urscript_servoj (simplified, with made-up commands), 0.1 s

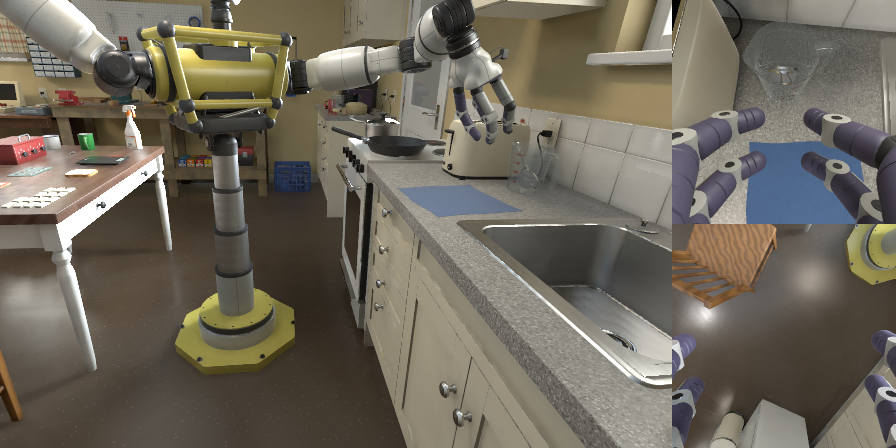R joints 19 137 -14 91 -45 99 80, 385 -813 1337, 0 0 -100, 0 100 0, 202, tips 29 -117 235, 29 116 235, -29 116 235, -29 -116 235. L joints 103 34 -91 75 -111 105 10, 899 471 1102, 23 44 -87, 90 -44 1, 44, tips 30 35 234, 29 -35 235, -29 -35 235, -29 35 235. Torso joints 603. Camera 1513 -587 1246, -73 57 -38, 61 79 3
right: servoj([0.3324, 2.3915, -0.2459, 1.5884, -0.7929, 1.7192, 1.4015])
right: rq_move(0)
right: set_thumb([0.029, -0.117, 0.235])
right: set_index([0.029, 0.116, 0.235])
right: set_middle([-0.029, 0.116, 0.235])
right: set_ring([-0.029, -0.116, 0.235])
left: servoj([1.7896, 0.5882, -1.5798, 1.3161, -1.9440, 1.8340, 0.1783])
left: rq_move(200)
left: set_thumb([0.030, 0.035, 0.234])
left: set_index([0.029, -0.035, 0.235])
left: set_middle([-0.029, -0.035, 0.235])
left: set_ring([-0.029, 0.035, 0.235])
set_torso([0.603])

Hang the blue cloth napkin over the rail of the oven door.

right: servoj([0.3329, 2.3918, -0.2459, 1.5898, -0.7929, 1.7185, 1.4026])
left: servoj([1.7677, 0.5897, -1.5594, 1.2828, -1.7762, 1.8028, 0.2056])
left: set_middle([-0.029, -0.035, 0.234])
